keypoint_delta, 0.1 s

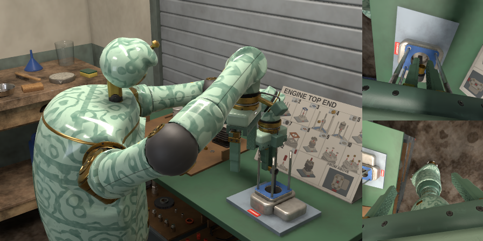R 130 488 974, 0 100 0, -41 0 -91, 110. L 249 689 1303, 0 100 -1, 82 0 58, 15. Base. Camera 833, -1 38 93, 100 3 0

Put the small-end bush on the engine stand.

R500500500 L501500497493499498503499505 B500500500
